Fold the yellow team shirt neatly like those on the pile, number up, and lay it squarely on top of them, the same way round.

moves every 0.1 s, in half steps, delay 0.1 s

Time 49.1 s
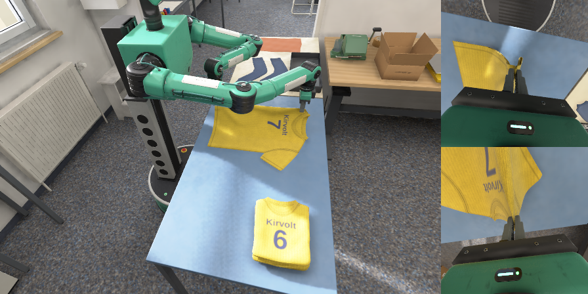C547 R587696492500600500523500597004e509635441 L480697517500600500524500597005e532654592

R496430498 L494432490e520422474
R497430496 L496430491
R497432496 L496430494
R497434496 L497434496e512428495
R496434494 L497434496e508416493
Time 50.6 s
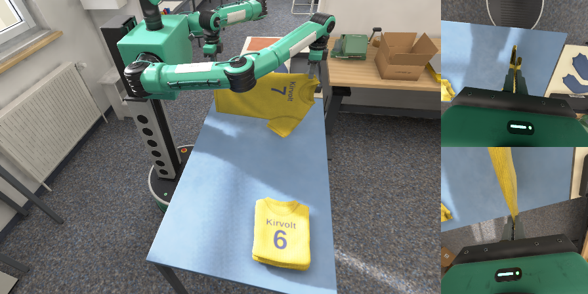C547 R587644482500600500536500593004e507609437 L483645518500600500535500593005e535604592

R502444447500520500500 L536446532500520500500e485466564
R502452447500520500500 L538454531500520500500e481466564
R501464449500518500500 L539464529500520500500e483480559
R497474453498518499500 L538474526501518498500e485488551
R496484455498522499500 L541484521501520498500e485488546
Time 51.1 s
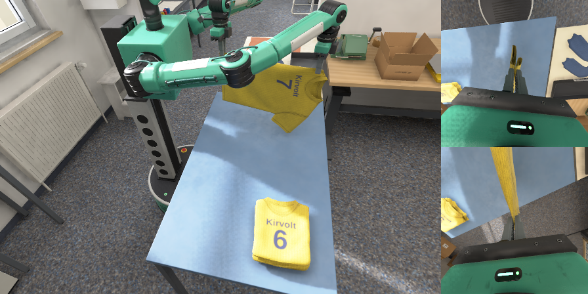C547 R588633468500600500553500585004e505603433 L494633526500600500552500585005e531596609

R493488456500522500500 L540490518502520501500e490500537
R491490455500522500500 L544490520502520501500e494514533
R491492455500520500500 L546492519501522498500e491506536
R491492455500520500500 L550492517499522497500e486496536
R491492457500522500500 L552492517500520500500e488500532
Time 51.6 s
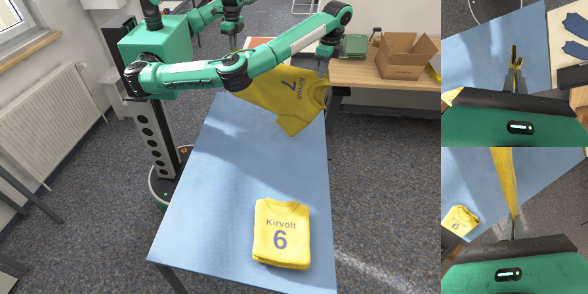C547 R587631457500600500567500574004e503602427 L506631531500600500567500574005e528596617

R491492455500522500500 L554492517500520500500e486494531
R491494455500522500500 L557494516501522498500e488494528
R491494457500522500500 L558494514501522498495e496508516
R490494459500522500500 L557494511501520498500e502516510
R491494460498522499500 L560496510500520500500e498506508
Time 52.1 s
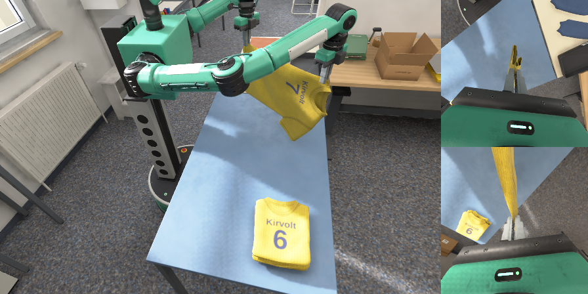C547 R585629444500600500582500557004e499602419 L524630535500600501582500557004e525596625

R490496461498520499500 L561496509500522500500e494492508
R489496465500520500500 L560496506501522498500e497494501
R490496468500522500500 L559496503501520498500e505502491
R492496471500522500500 L556496500501520498500
R493498474500522500500 L557498498499522497500
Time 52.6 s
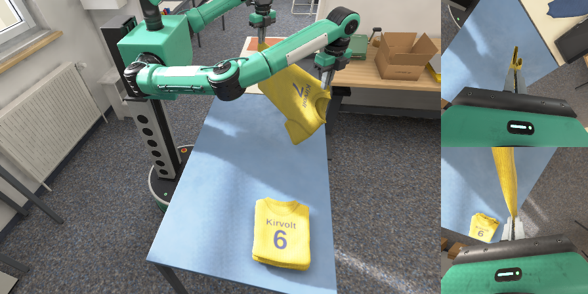C547 R583629436500600500591500541004e497602415 L539629536499600501591500542004e524595626

R494500477499520497500 L557498498500520496500
R493498478500518496500 L558498496501518494500
R493498478501518494500 L559498494501518494500
R492498480501518494500 L560498492501518494500
R494498481501518494500 L560498492499518493500e508502479
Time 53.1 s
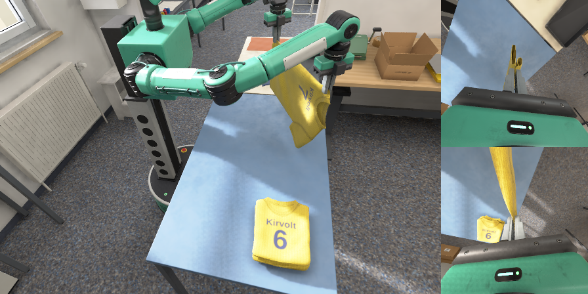C547 R582629429504600500598496522004e493602409 L558629535503600501597497522004e528598620

R496496482501518494500 L560498492499518493500e507498477
R495496484501518494500 L562496493499518493500
R495498484501518494500 L563498492502518492500
R495498484500518496500 L564498490502518492500
R495498484498518495500 L564498490499518493500
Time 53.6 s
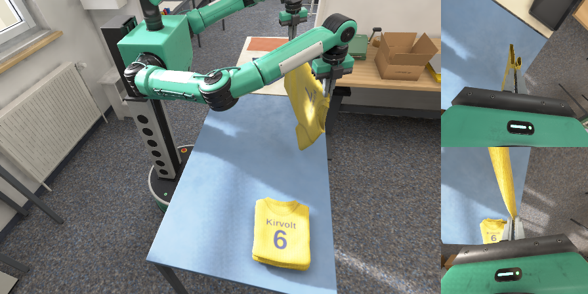C547 R582629424509600500599491505004e490603404 L576629533509600500599491505004e530598613

R496496487499518493500 L564498490499518493500
R494496490501518494500 L564498490499518493500
R494498490501518494500 L566498489501518494500e509498455
R496498491501518494500 L564498488502518492500e508496453
R496498494500516496500 L556496488500516491500e508502457
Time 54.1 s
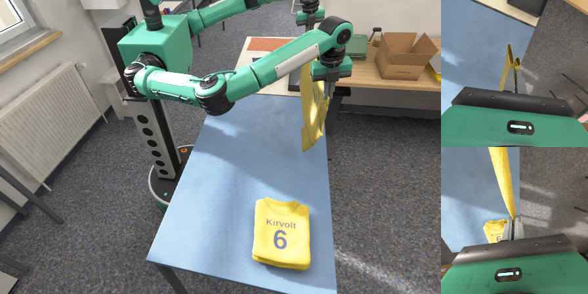C547 R581629420515599498598485487004e487604400 L595629529514599498598486488004e533598603

R496498498500512496500 L547498492499512493500e507502461
R496496500499510497500 L534498495500508496500
R496496500 L520496497499506497500
R497496501501504498500 L508496497
L501498503
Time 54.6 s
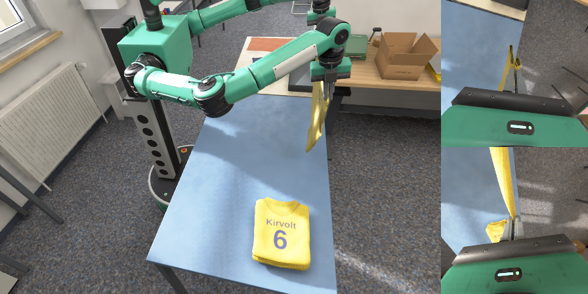C547 R581629420517598497596483479004e486604399 L604629527517599497597483480004e533598597

R497498501500500500500
R496498503
hold
hold
hold
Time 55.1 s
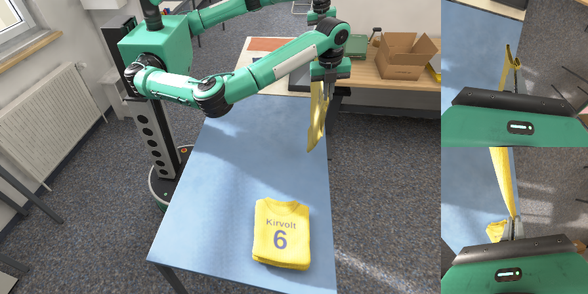C547 R581629420517599497596483479004e486604399 L604629528517599497597483480004e533598597

R496498503
hold
hold
hold
hold
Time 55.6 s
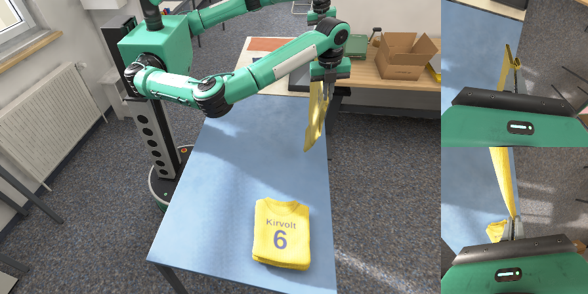C547 R581629420517598497596483480004e486604399 L604629528517599497597483480004e533598597

hold
hold
hold
hold
hold
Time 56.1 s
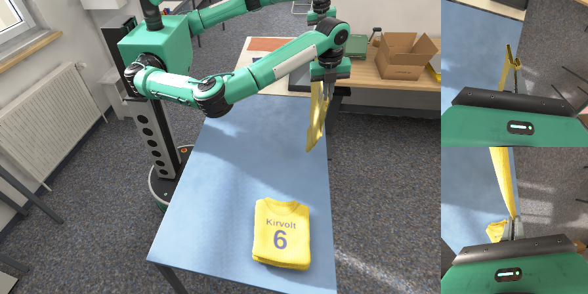C547 R581629420517599497596483480004e486604399 L604629528517599497597483480004e533598597

hold
hold
hold
hold
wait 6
R496506503 L495508504501502498500
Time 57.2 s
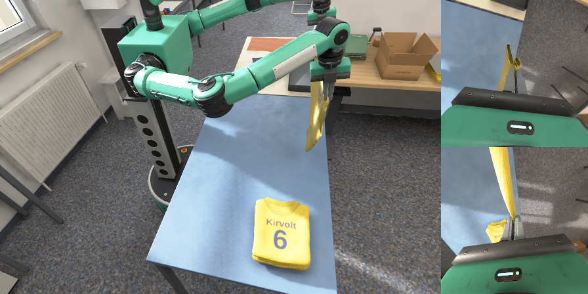C547 R581629420517599497596483480004e486604399 L604629528517599497597483480004e533598597

R495516502498500499500 L494518504
R492528503499500497500 L494528504499500497500
R490534502499500497500 L489534503
R486540502499500497500 L485540503499502497500
R482542504499500497500 L484542505499502497500
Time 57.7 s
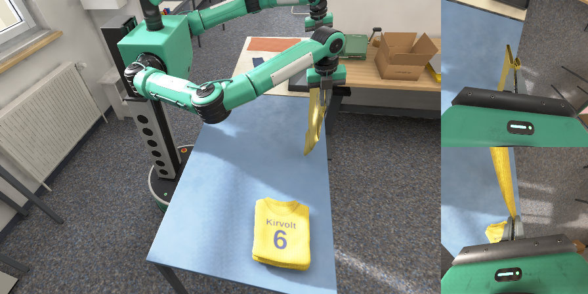C547 R579637420519598496596481480004e483609395 L602638528519598496596481480004e534603602

R479542505500500496500 L479542505500500496500
R477538506500500496500 L477540506500500496500e500520522
R472538506499500497500 L471540508499500497500e499518524
R470538507499500497500 L469536509497500496500e497518528
R465538507500500496500 L467536508498500495500e495518527
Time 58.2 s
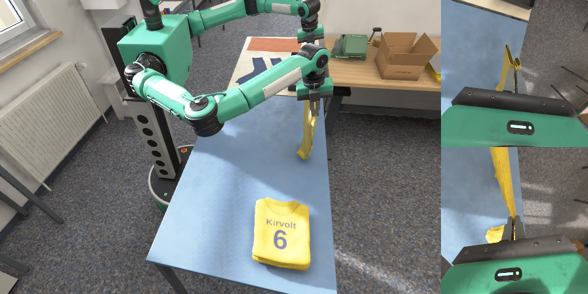C547 R574647421522597495595478480004e478614389 L596648529522597496595478480004e533607609

R464534509500500496500 L466536510
R462532508499502497500 L461534510499500497500
R460534509499502497500 L459534510499500497500
R457534509498500495500 L459534510500500496500
R456534511 L459532510500502496500
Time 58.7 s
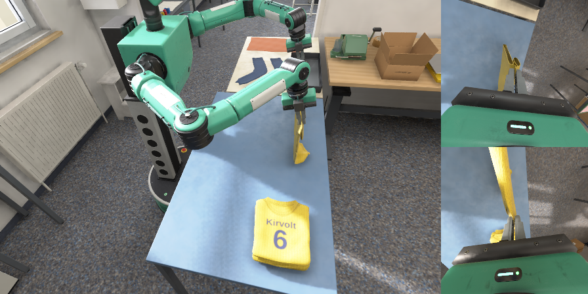C547 R564658423526597494594474480004e470620382 L586659532526597495594474480004e531612618

R455532509499500497500 L456532511499502497500
R454532510500500496500 L454534510497500496500
R454532510500500496500 L454534510
R453530509499500497500 L454532510500500496500e493508519
R453532509499500497500 L456532511500500496500
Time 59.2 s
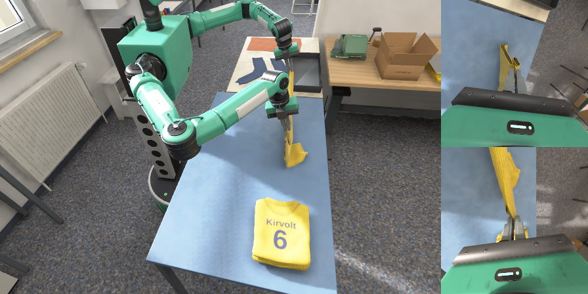C547 R551668426530595493593470480004e459625375 L573669534530595494593470480004e528617627

R454532510500500496500 L454532510499500497500
R454532510500500496500 L455532513499500497500
R454532510499500497500 L456532511500500496500
R457534509499500497500 L457534509500500496500
R460534509500500496500 L459534510499500497500
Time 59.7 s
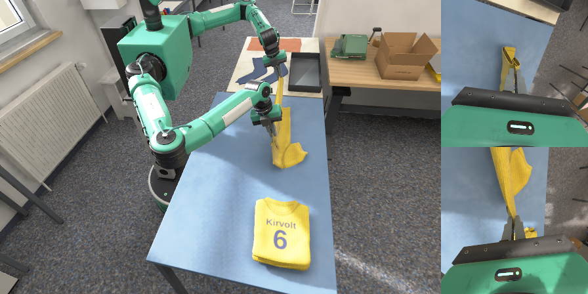C547 R539678429533594493592466481004e451629371 L561679537533594493592466480004e526621632

R460532509 L461534511499500497500
R460532509497500496500e478506491 L461534510500500496500
R460534509497500496500 L461536510500500496500
R460534509499500497500 L461534510499500497500
R461534510 L461534510499500497500e495514511
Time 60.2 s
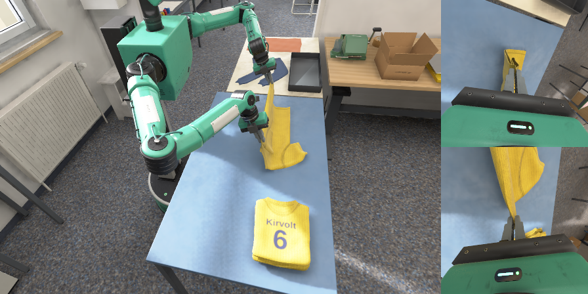C547 R528688431536593492591463481004e443632369 L551689539536593493591463481004e524627636

R462534508499500497500 L461536510499500497500
R460536509500500496500 L461536510499500497500
R460536509 L461536510499500497500
R461534507499502497500 L461534510500500496500
R462534508499502497500 L461536511
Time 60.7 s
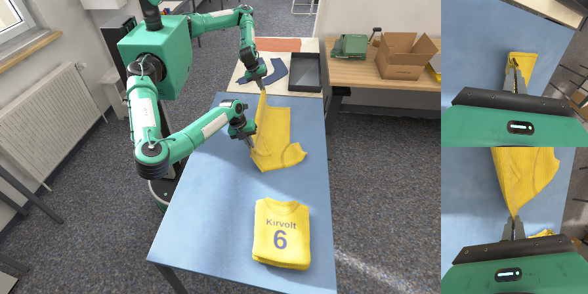C547 R519697433538592492590461481004e438635368 L542698541538592492590461481004e523631637

R461534510499500497500 L461534510499500497500
R460534509499500497500 L461536510499500497500
R460532509500500496500 L461534510500500496500
R460534509 L461534511
R460534509497500496500 L461534511499500497500
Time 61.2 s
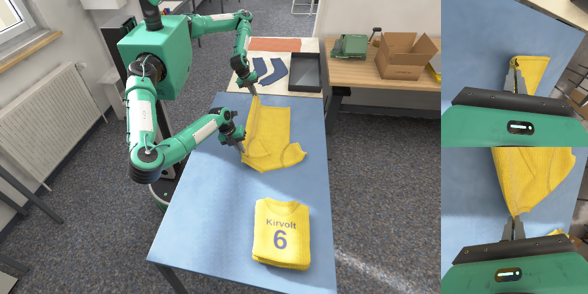C547 R507708435541591492589458481004e431639367 L530709544541591492589458481004e521640639

R460532509 L461534511499500497500e495520502
R460532509499500497500 L461534511499500497500
R460532509 L460534509499500497500
R460532509499500497500 L460534509
R460532509 L459532510501500498500
